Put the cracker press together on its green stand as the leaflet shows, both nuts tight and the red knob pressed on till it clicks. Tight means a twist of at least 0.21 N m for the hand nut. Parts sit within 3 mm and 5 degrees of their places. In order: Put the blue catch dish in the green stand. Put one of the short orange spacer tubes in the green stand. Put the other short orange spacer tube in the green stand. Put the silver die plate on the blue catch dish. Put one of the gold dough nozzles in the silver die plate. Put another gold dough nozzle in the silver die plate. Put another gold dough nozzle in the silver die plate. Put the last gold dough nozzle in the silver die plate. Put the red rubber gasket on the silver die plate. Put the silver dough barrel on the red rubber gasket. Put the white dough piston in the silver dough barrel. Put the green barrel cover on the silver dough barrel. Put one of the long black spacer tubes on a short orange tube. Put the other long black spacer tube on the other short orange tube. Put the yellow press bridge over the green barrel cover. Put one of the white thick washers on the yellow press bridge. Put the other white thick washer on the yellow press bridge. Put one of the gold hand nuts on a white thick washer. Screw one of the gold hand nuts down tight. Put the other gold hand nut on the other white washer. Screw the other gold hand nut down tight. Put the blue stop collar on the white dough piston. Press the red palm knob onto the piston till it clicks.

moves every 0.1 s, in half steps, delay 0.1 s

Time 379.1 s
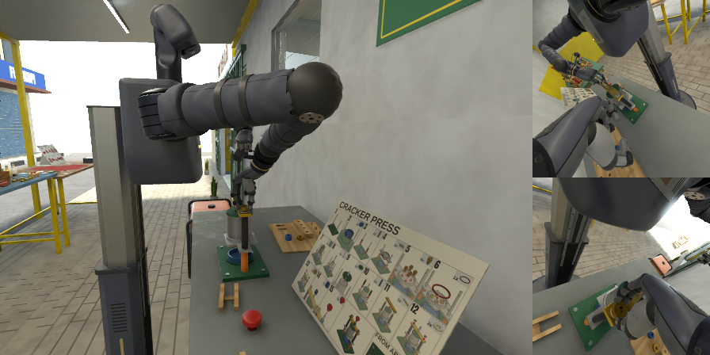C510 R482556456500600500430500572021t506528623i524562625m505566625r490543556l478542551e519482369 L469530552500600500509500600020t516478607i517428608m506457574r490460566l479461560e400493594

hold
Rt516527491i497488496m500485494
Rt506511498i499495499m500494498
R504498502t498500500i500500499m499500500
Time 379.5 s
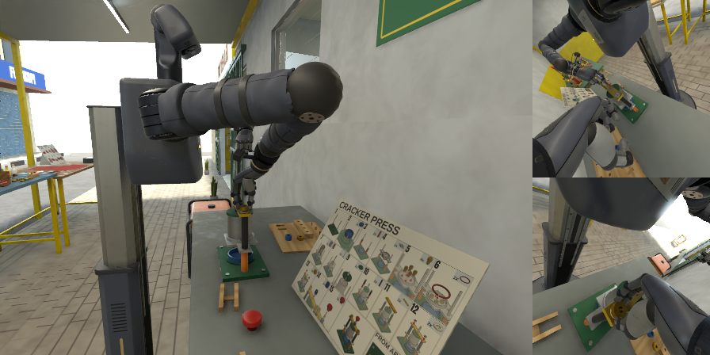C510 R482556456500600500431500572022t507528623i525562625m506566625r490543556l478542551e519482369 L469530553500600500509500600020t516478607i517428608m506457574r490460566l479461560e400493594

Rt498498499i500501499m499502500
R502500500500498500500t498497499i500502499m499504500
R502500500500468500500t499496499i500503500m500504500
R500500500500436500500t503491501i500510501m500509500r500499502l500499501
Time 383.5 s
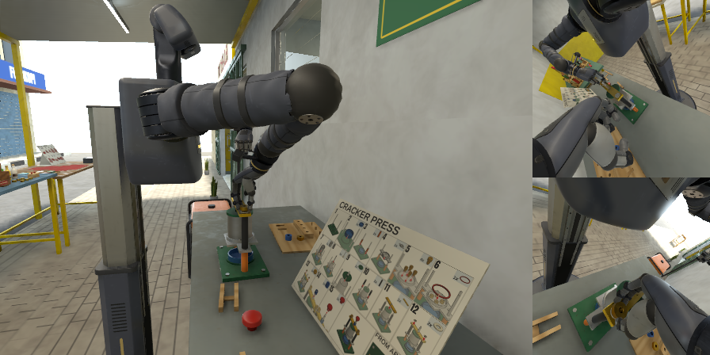C510 R482556456500600500431500572021t506528623i525561625m507565625r489543556l478542551e519483368 L469530552500600500509500600020t516478607i517428608m506457574r490460566l479461560e400493594

Rt520533487i496485494m499480491
Rt515527491i497488495m499484493
R506498503t505511498i499495499m499494498
Rt498500500i500501500m499500500
Rt498498500i500502500m500502500
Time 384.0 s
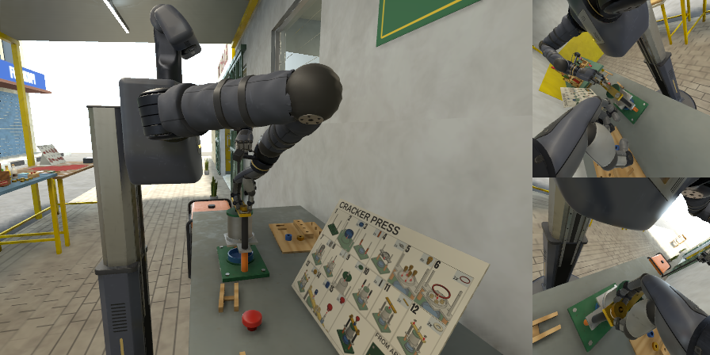C510 R482556456500600500431500572023t508527624i526562625m506566626r489543556l478542551e519483368 L469530553500600500509500600020t516478607i517428608m506457574r490460566l479461560e400493594

R504498502500498500500t499497500i499503500m500503500
R504500500500470500500t500496499i499503499m500504499
R502500500500436500500t503491500i499511500m500509500r500499502l500499501
R500500502498418500500t506493501i499512500m500507500r500498506l501498505
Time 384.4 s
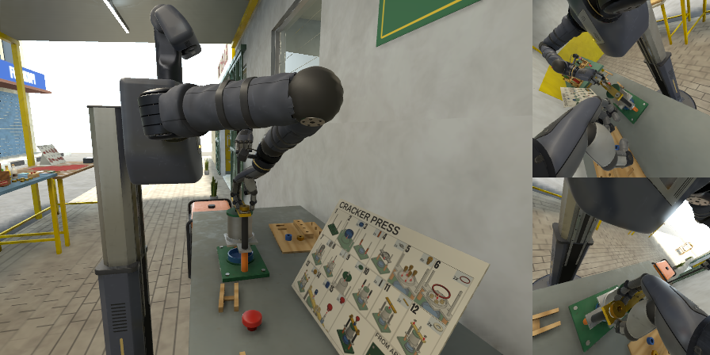C510 R483556457500600500420500560031t507523623i525567625m506570625r489543556l478542551e520484370 L469531553500600500509500600020t516478607i517428608m506457574r490460566l479461560e400493594

R498500502498420500500t506496501i499510500r500499504l500498504
R498500502500448500500t505499501i499503500r500499507l501498506
Rt503501500i499499500
Rr500499505l501500504
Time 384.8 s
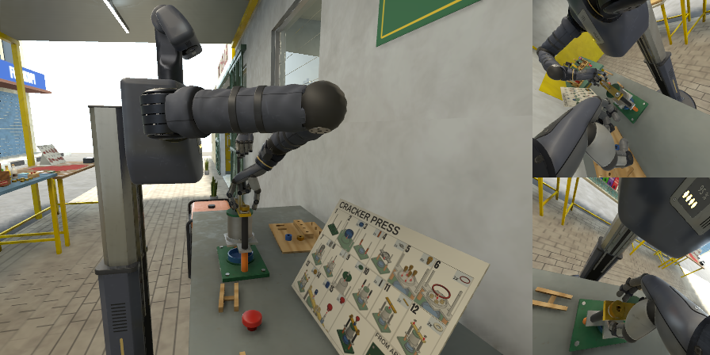C510 R483556457500600500402500518045t513517624i524578625m506576626r490541561l478540555e525487382 L470531553500600500509500600020t516478607i517428608m506457574r490460566l479461560e400493594

R498500496500500500500t501505500i500497500m500496500
Ri500495500m500494500
Rt500505500l500500501
Rt500504500i500495500m500494500
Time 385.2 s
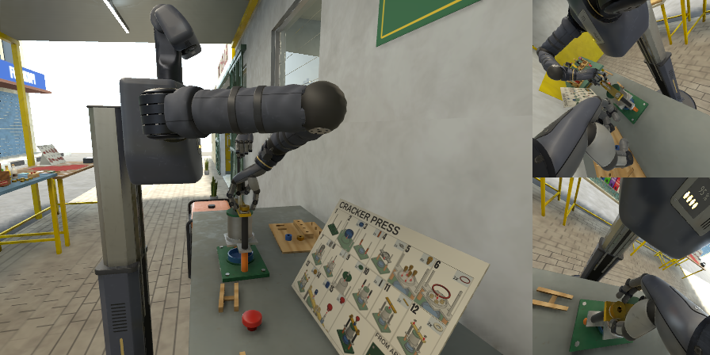C510 R482555457500600500401500517038t515521624i524574625m506573626r490540566l479539559e525487383 L469530552500600500509500600020t516478607i517428608m506457574r490460566l479461560e400493594

Rt500504500i500495500m500494500
Rt500504500i500495500m500494500
Rt500499500i500495500m500494500
Ri500495500m500499500
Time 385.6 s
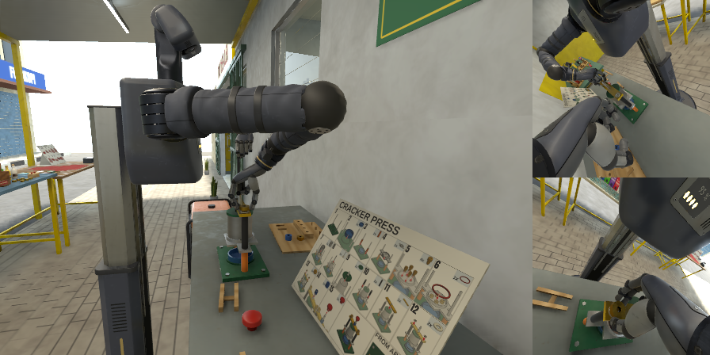C510 R482555457500600500401500517028t515524625i524567625m506566626r490540566l478539560e525487383 L469531553500600500509500600020t516478607i517428608m506457574r490460566l479461560e400493594

Ri500495500
Ri500497500m500500499
R502502500t501513497i499495498m500492497r500500499l501500499
Rt502524493i498490496m499487495r500500497l501500497
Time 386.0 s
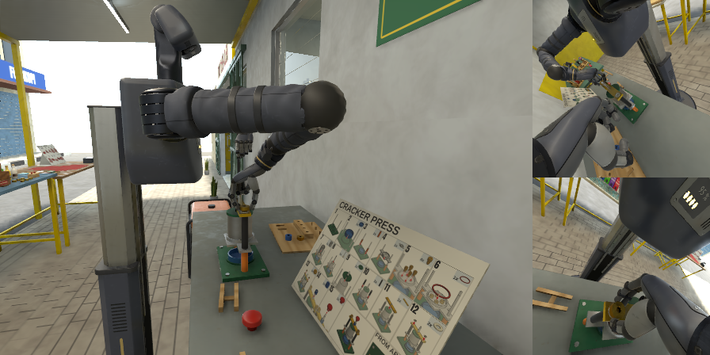C510 R482555457500600500401500517028t515522625i524564626m506566626r490540566l478539560e525487383 L469531553500600500509500600020t516478607i517428608m506457574r490460566l479461560e400493594

Rt502522494
Rt502524493i498489496m499487495r500500497
Rr500500497l501500497
Rt502526492i499487496m500486494
Rt502530489i498486495m500484493r500500497
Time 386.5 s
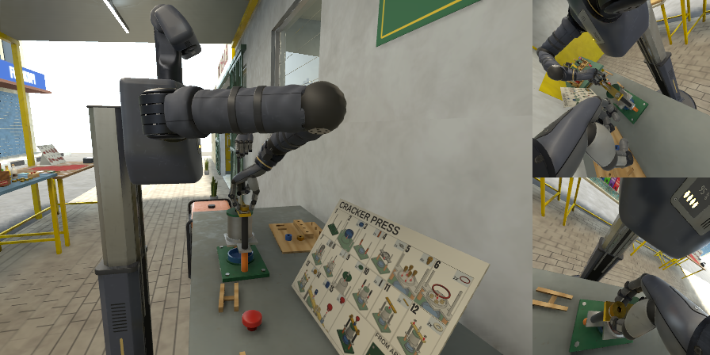C510 R482556457500600500401500517024t515525624i523564625m506564625r490540563l479539557e525487383 L469531553500600500509500600020t516478607i517428608m506457574r490460566l479461560e400493594

Rt503533488i498485495m500483492r500501497l500500498
R502500500500502500500t502526491i498488496m499486494l500500498
R502500500500516500500t501526492r500501497l500501498
R502500500500532500500t501529490i498486495m499484493l500501498
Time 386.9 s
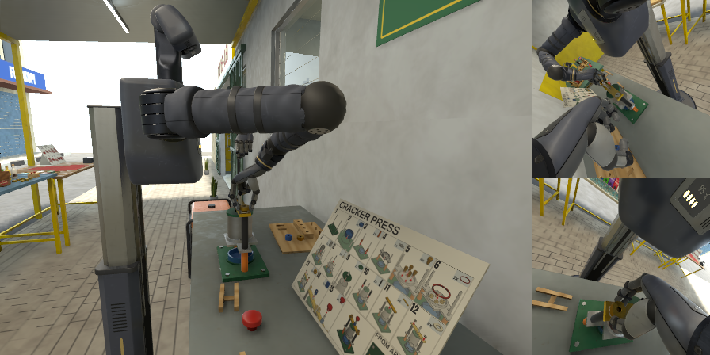C510 R482556457500600500402500518023t516526624i524564625m507564625r490540559l479539553e525487383 L469531553500600500509500600020t516478607i517428608m506457574r490460566l479461560e400493594

R502500500500542500500t503532488i498485495m499482492r500501498
R502500500500544500500l500501499
R502500500500542500500t507531488i497486495r500501499e485486464
R502500500500542500500t509531489r500502499l500501499
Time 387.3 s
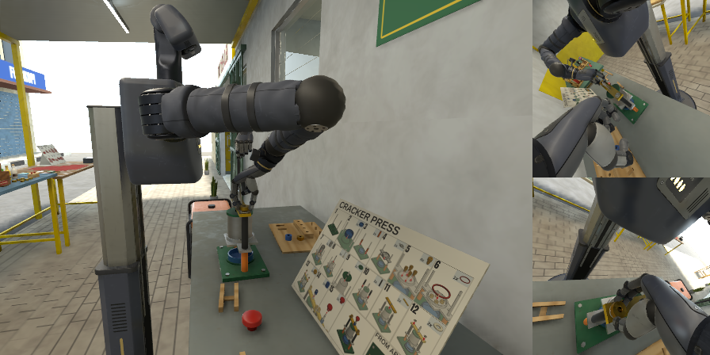C510 R482556457500600500412500547021t510527623i525562625m505564625r490541556l478541551e523486376 L469531553500600500509500600020t516478607i517428608m506457574r490460566l479461560e400493594

R502500502500544500500
R502500502502542498500t512530489i496486495m501481491
R504500502502528498500
R504500502t516530489
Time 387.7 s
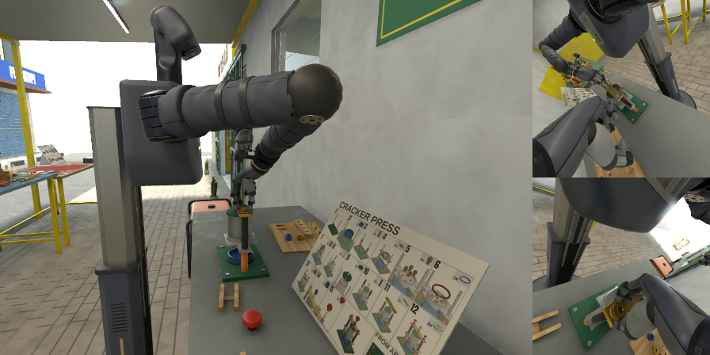C510 R482556457500600501430500571021t507528623i524563625m507565626r490543556l478542551e520483369 L469530552500600500509500600020t516478607i517428608m506457574r490460566l479461560e400494594

R502500498
hold
Rt512525492i498487496m497485494
R500498496t505510498i499495499m499494498
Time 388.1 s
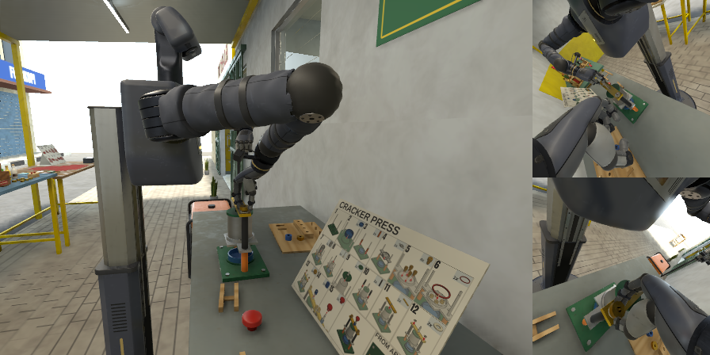C510 R483556457500600501431500572022t509527623i524564625m509564625r490543556l478542551e519482368 L469531553500600500509500600020t516478607i517428608m506457574r490460566l479461560e400494594

Rt500499500i500501500m500501500
Rt500498500i500502500m501502500
Rt500497500i500503500m501503500
Rt500496500i500503500m501503500
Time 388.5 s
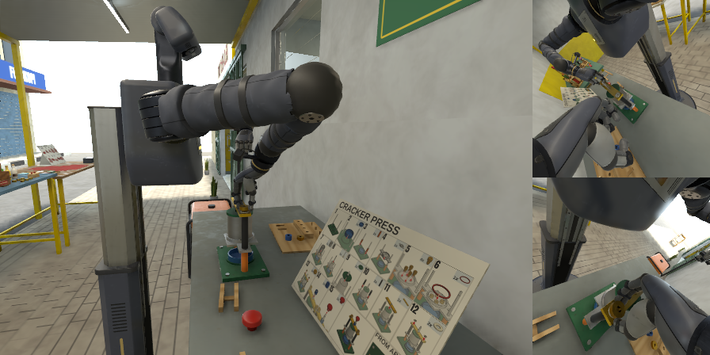C510 R483555457500600500431500573027t508525623i524566626m509567626r490543556l478542551e519482368 L469531553500600500509500600020t516478607i517428608m506457574r490460566l479461560e400494594

Rt503492500i500509499m499510499r500499502l500499501
Rt505494501i500508500m498509499r500498506l501498505
Rt505496501m498506499r500498505l500499504
Rm499501500l501499506
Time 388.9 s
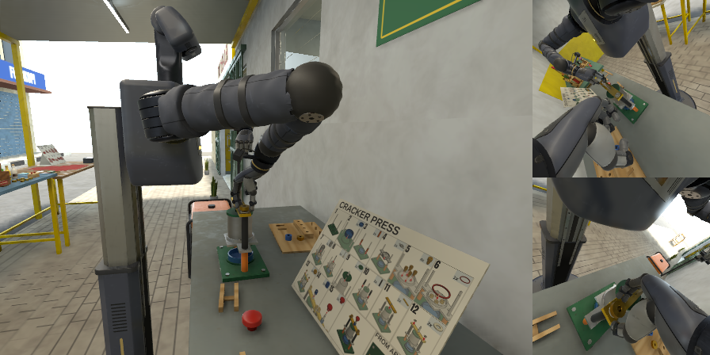C510 R483555457500600500431500573040t511519624i524574625m508575625r490542558l478540552e519482368 L469531553500600500509500600020t516478607i517428608m506457574r490460566l479461560e400494594

Rt502500500m499499500r500498503 Lt501502503i500497505m500500503
Rr500498503l501499504 Lt501509512i500487514m499497519
Rr500499503l500500502 Lt501522517i501475516m498476541
Lt500530513i503474511m499453545
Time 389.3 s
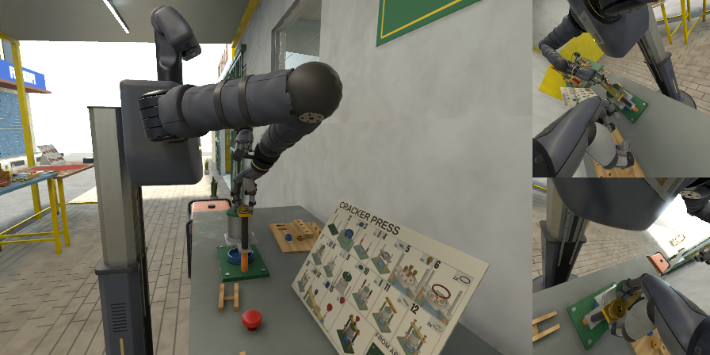C510 R483555457500600500431500573043t514518624i524576626m506576625r490539563l479539558e519482368 L469531553500600500509500600030t517483614i516420618m506456586r490460566l479461560e400494594

Rr500501502l500500501 Lt499525505i507482504m501441531
Lt498514500m502463511
Lt498505499i504496499m502478501
hold
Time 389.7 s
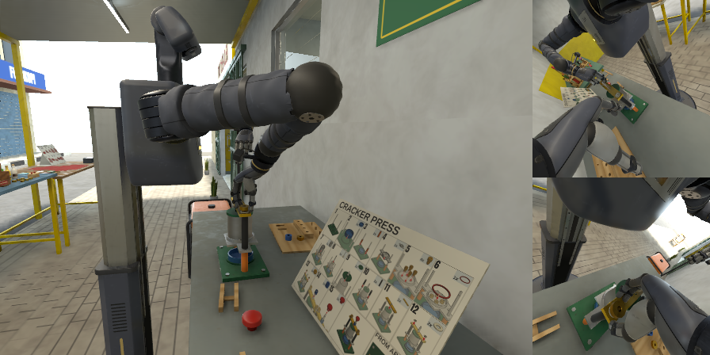C510 R483555457500600500431500573043t514518624i524576626m506576625r490540565l479539560e519482368 L469531553500600500509500600096t516511623i523397625m506400626r490460566l479461560e400494594

hold
R500482500 L513502493500498500500t500498501i500502501m500503500
R502466496 L529508487500496500500t500489501i500511500m500512499
R510458481500502500500 L550528479500494500500t500485501i500511500m500512500
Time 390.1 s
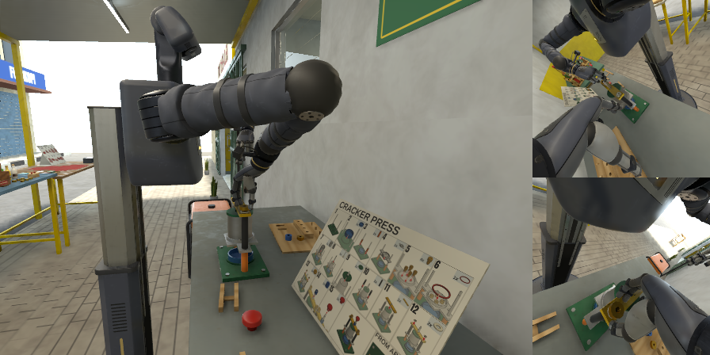C510 R483553457500600500431500573043t514518624i524576626m506576625r490540566l479539560e519481368 L471531552500600500508500600096t515511623i523397625m507396626r490460566l479461560e401494595

R520456460500504502500 L565550470500494500500i500510500m500512500
R535468433500506500500 L574562463500492500500i501510499m500512500
R545484412500506500500 L576568463500492498500i500512500m500512500
R548492402498508502500 L574572463500492498500t500499498i500511500m500512500
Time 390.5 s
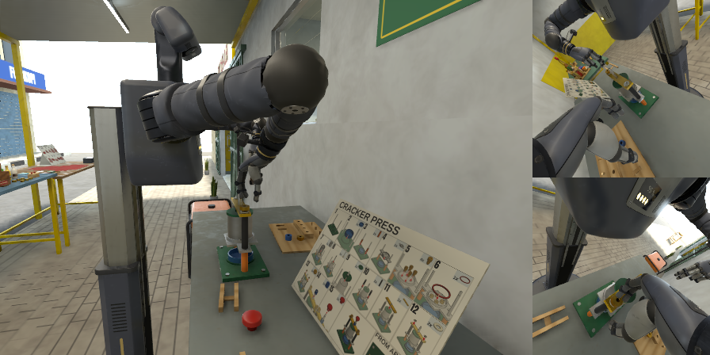C510 R488545446501600501434500575043t514518624i524576626m506576625r490540566l479539560e511479355 L486542546499600500502500600068t515495626i524413625m507412625r490460566l479461560e415489597

R548498402498508500500 L572574465500490498500t500491499i500505500m500505500
R548504404498508500500 L571574469500490498500t500489500i500504500m500505500e592496487
R550510406498508500500 L571576469500492498500t500499500i500501500m500501500e592502483
R549516408498508500500 L571576469500492498500t500497500i500505500m500505499r500500499l500500498e589514479
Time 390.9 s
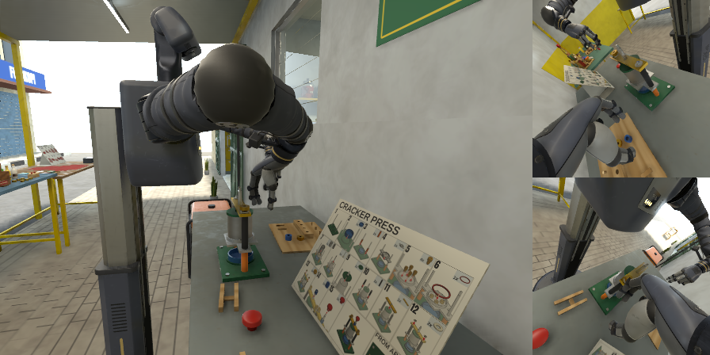C510 R499545425500600501439500579043t514518624i524576626m506576625r490540566l479539560e491485336 L502559538499600500496500600051t515488624i524421625m507421625r490460566l479461560e435487596

R545520414498506502500 L572578467500492498500t500501500i501500500m499500500r500500501l501500500e585522474
R532524437498504500500 L569578469500492498500t500494500i500502500m500502500r500500499l500500499e582528466
R518524464498502500500e486508495 L569580469498492498500t500497500i500499500m500499500r500500501l500500501e578536464
R507516487498502500500e494498497 L569580471498492498500t500497500i500501500m500501500
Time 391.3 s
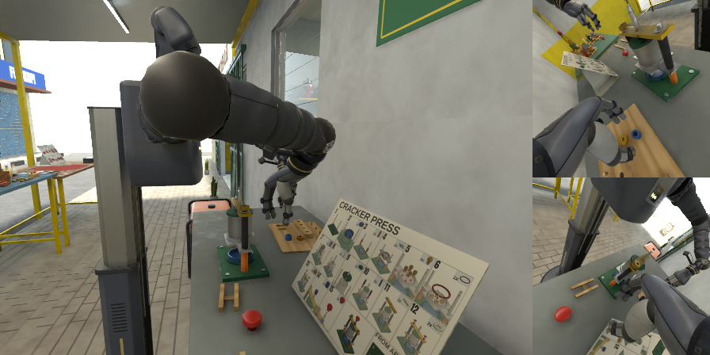C510 R507549410500600501442499581043t514518624i524576626m506576625r490540566l479539560e479489329 L516574532499600500491500600050t515488624i524423625m506423625r490460566l479461559e455491590

L565580472500492498500t500498500i500499500m500499500
R500500500 L557576474500492498500
L549568477
L534554485500496498500
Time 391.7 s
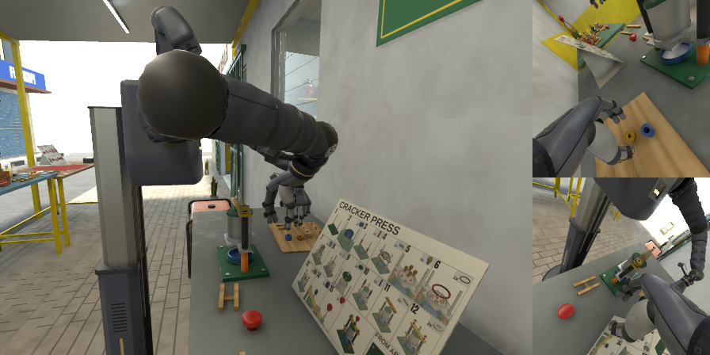C510 R508551408500600500443500582043t514518624i524576626m506576625r490540566l479539560e478489329 L531593526499600500484500599046t515484624i524423625m506422625r490460566l478461560e470502581

L519538492
L508520497
hold
hold
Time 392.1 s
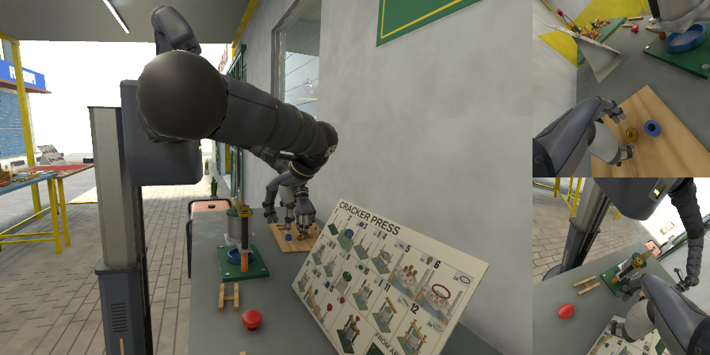C510 R508551408500600500443500582043t514518624i524576626m506576625r490540566l479539560e478489329 L535600524499600500483500599046t515484624i524423625m506422625r490460566l478461560e474509575

R500500500
hold
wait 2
L500508500
L500516498
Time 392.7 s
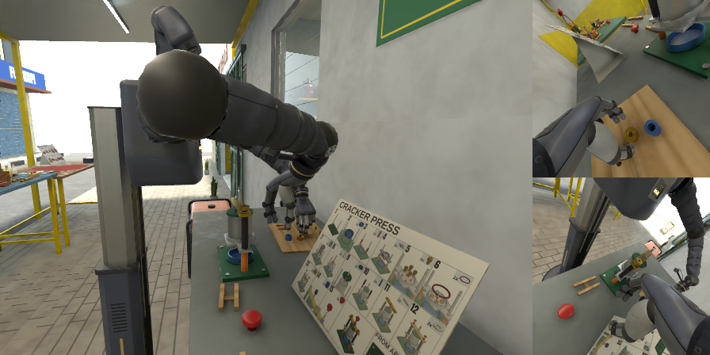C510 R508551408500600500443500582043t514518624i524576626m506576625r490540566l479539560e478489329 L535600524500600500483500599046t515484624i524423625m506422625r490460566l478461560e474509575

L500522498e507508491
L500524500
L500524500
L500518500t500496500i500504500m500504500
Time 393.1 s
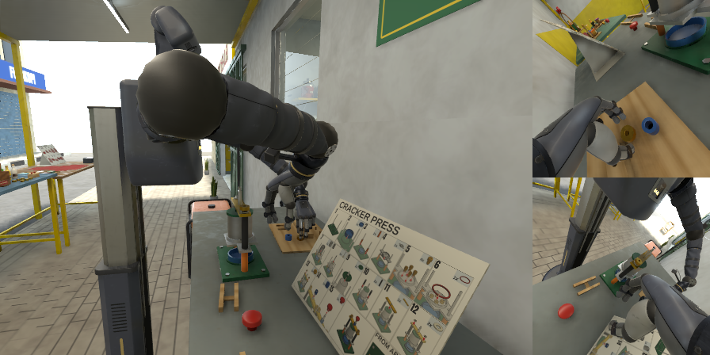C510 R508551408500600500443500582043t514518624i524576626m506576625r490540566l479539560e478489329 L535604524500600500483500599046t515484624i524423625m506422625r490460566l478461560e475511574

L500510500t500495500i500505500m500505500
L498506500i500505500
Lt500496500i500505500m500505500
Lt499496500i500505500m500505500
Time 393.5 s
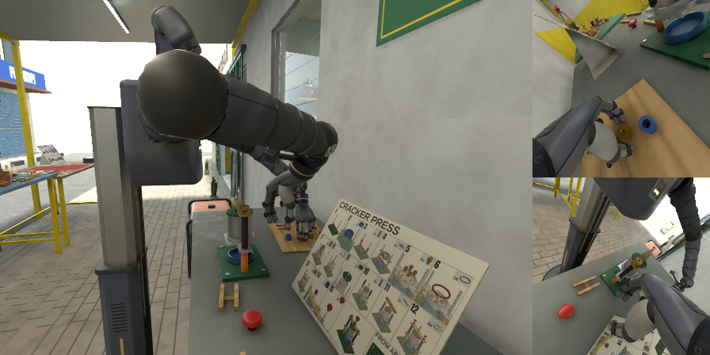C510 R508551408500600500443500582043t514518624i524576626m506576625r490540566l479539560e478489329 L535607524499600500483500599038t516480624i524427625m506427625r490460566l478461560e475514573

Lt499496500i500505500
Lt500496500i500505500m500505500
Lt500495500i500505500m500505500
Lt500499500i500503500
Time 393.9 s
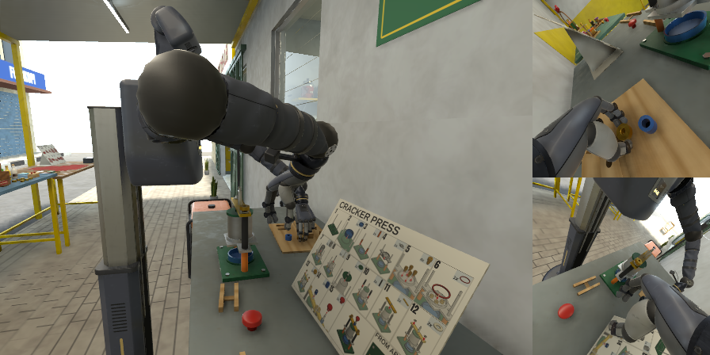C510 R508551408500600500443500582043t514518624i524576626m506576625r490540566l479539560e478489329 L535607524500600500483500599029t515476625i524432625m506431625r490460566l478461560e475514573

Lt500498500i500502500m500501500
L500500500t501491498i499504499m500502499r500500499l500500499
Lt501484496i499507498m500505498r500500497l501500497
L500498500t502480494i499509497m500507497
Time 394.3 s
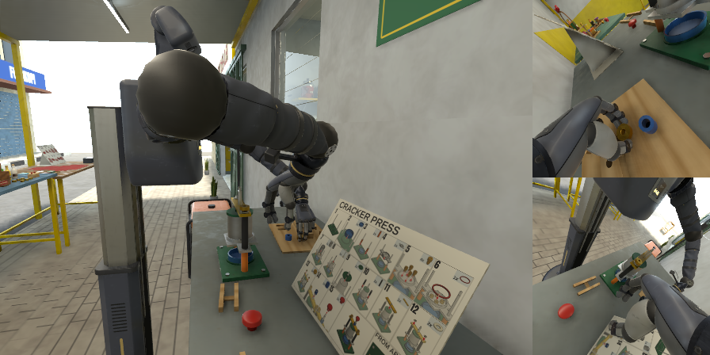C510 R508551408500600500443500582043t514518624i524576626m506576625r490540566l479539560e478489329 L535607524500600500483500599026t515475625i524434626m506434625r490460566l478461559e475514573

L500490500t502482495r500500497
L500480500t502482495i498511497m500509497r500500497l501500497
L500476500
L500478500r500500497
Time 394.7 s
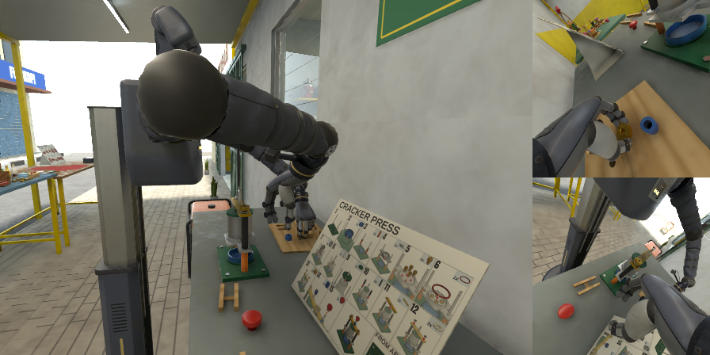C510 R508551408500600500443500582043t514518624i524576626m506576625r490540566l479539560e478489329 L535605524500600500483500599024t515473624i524434626m507434625r490460562l479461556e475512574

L500486500r500499497l500500498
hold
hold
L492484497500502500500m499508497r500499498l500499498
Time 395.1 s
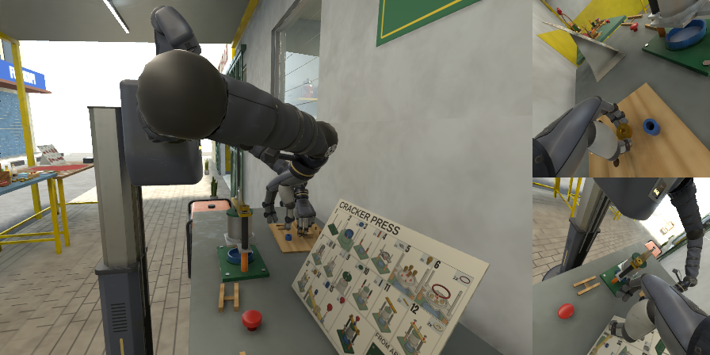C510 R508551408500600500443500582043t514518624i524576626m506576625r490540566l479539560e478489329 L535602524500600500483500599024t515473624i524434626m507435625r490459559l479461553e475511575

L483466492500504500500
L467450487500508498500e488456523
L450438481500512500500r500499499l500499499
L436430475500516500500
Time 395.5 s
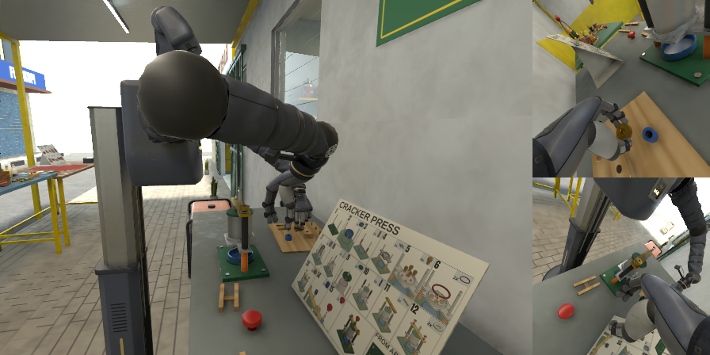C510 R508551408500600500443500582043t514518624i524576626m506576625r490540566l479539560e478489329 L531596522500600500487500599023t515473624i524435626m506435625r490459557l479460552e473505578

L427426471500518500500
L423426470500518502500r499499499l500499500e469450525
L423428470500520502500e474450521
L421430468500520502500e472454517
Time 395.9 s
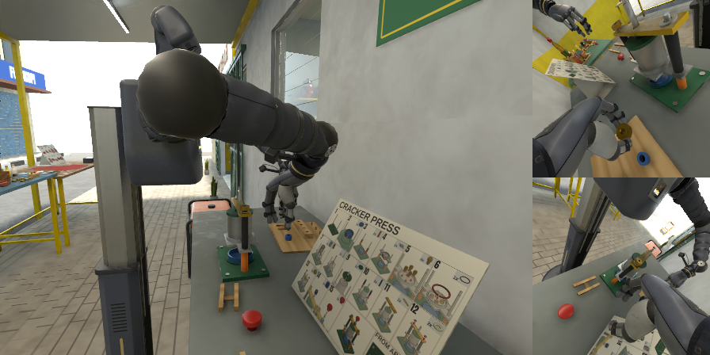C510 R508550408500600500443500582043t514518624i524576626m506576625r490540566l479539560e478489329 L516580516501600500499500600023t515473624i524435626m506435625r490458556l478459551e466494584

L419434468500520502500e470462517
L419434468500522502500e475464512
L417436468500522502500
L415438467500522502500
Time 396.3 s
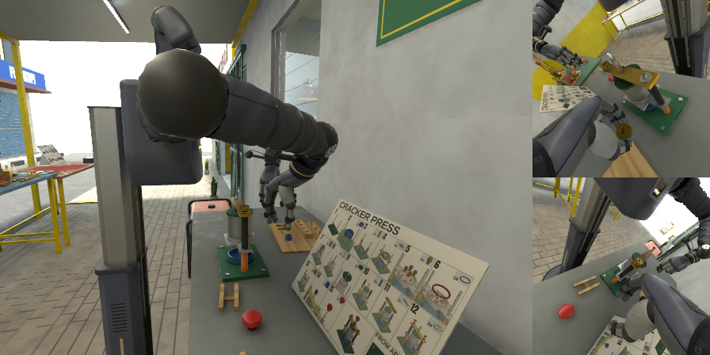C510 R508551408500600500443500582043t514518624i524576626m506576625r490540566l479539560e478489329 L496563508500600500517500598023t515473624i524435626m506435625r490457556l478458551e460484588

L415440467500522500500
L417448468500520500500e488472501
L423462468500520502500e500474496
L444488476500514502500
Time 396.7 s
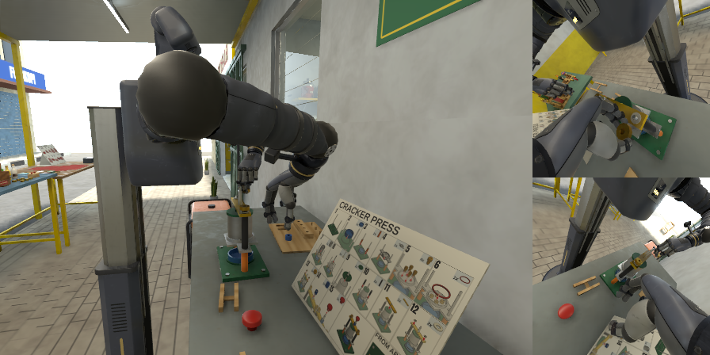C510 R508551408500600500443500582043t514518624i524576626m506576625r490540566l479539560e478489329 L478551501501600500533499595023t515473624i524435626m506435625r490457556l478458551e455479589

L469508487500508502500
L486512495
hold
hold
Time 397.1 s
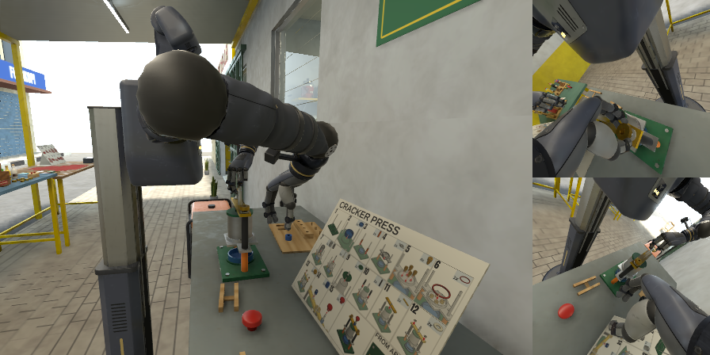C510 R508551408500600500443500582043t514518624i524576626m506576625r490540566l479539560e478489329 L471552498500600501538499593023t515473624i524435626m506435625r490457556l478458551e457478588

L500498500
hold
hold
hold
L502504500500500502500
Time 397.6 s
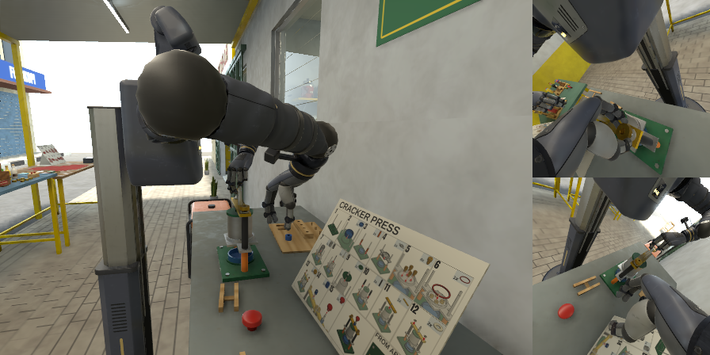C510 R508551408500600500443500582043t514518624i524576626m506576625r490540566l479539560e478489329 L471552498500600500538500593023t515473624i524435626m506435625r490457556l478458551e456478588

L502508500498500504500
L500512500
L500514500
hold
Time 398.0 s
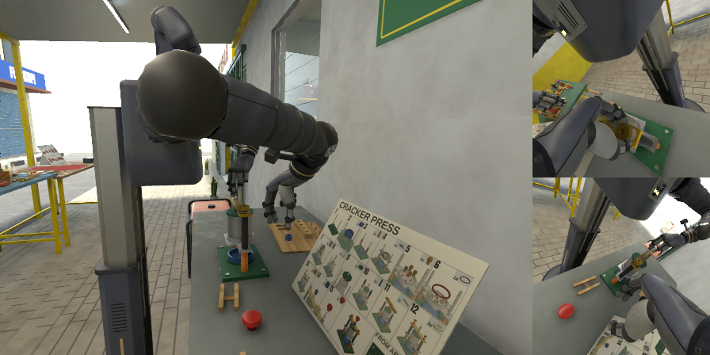C510 R508551408500600500443500582043t514518624i524576626m506576625r490540566l479539560e478489329 L472553498498600499538501593023t515473624i524435626m506435625r490457556l478458551e457479588

L500502500
hold
hold
Lt500483495
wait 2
L500500500500500498500
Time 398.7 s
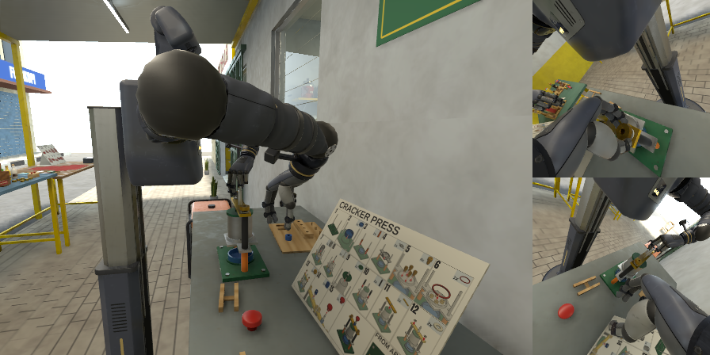C510 R508551408500600500443500582043t514518624i524576626m506576625r490540566l479539560e478489329 L471554498498600499538501593023t515473624i524435626m506435625r490457556l478458551e457480588

L498500500502508496500
L500500500502546498500e542498478
L502500500500586500500e577500455
L502500500500604500500
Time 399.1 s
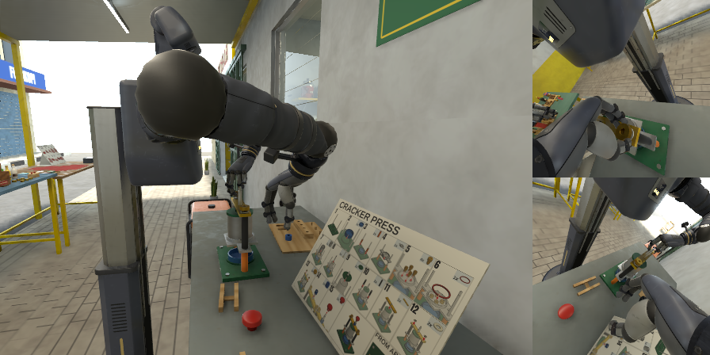C510 R508550408500600500443500582043t514518624i524576626m506576625r490540566l479539560e478489329 L471554498500600500559500581023t514473624i524435626m505435625r490457556l478458551e461479586

L502500498500606500500e592500425
L502500498500608500500
L500500498500608500500e579494413
L500500496500606498500
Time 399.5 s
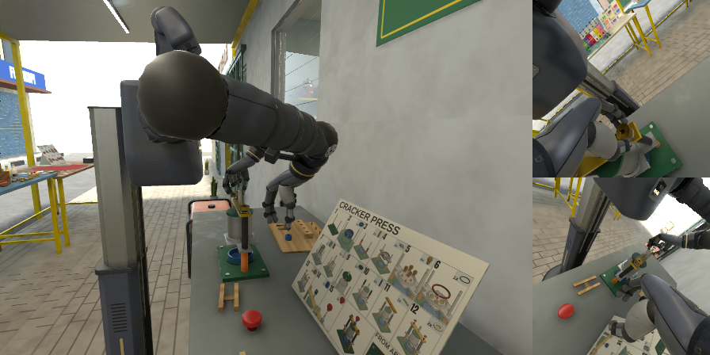C510 R508551408500600500443500582043t514518624i524576626m506576625r490540566l479539560e478489329 L471554498500600499599500512023t515473624i524435626m505435625r490457556l478458551e480480571

L500500496502606498500e561490410
L500500496502608498500
L500500496500608500500e541490416
L498500496500608500500
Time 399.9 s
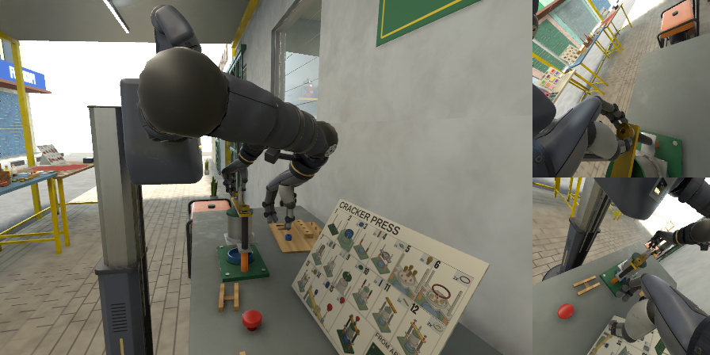C510 R508551408500600500443500582043t514518624i524576626m506576625r490540566l479539560e478488329 L471554498500600500577500436023t516473624i524435626m506435625r490457556l478458551e494479552

L498500496500600498500e523486428
L498500496500562498500
hold
hold
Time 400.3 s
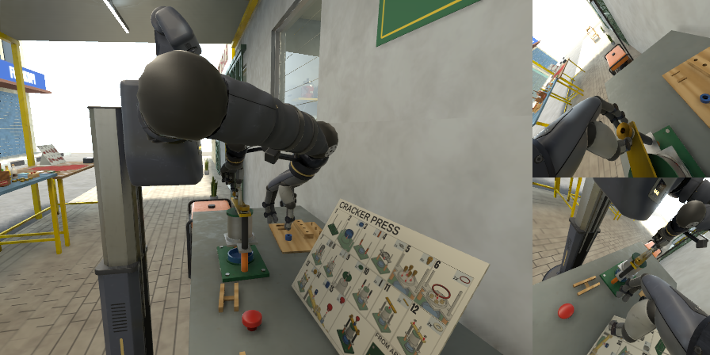C510 R508551408500600500443500582043t514518624i524576626m506576625r490540566l479539560e478489329 L471554497500600501529501404023t516472624i524434626m506435625r490457556l478458551e499476539

L500500498498500500500t499488497i498509497m501507497
L498498496t500496499i499503499m500502499
Lt500501500i500499500m500499500
L500498498498490498500t500502500i500498500m499498500
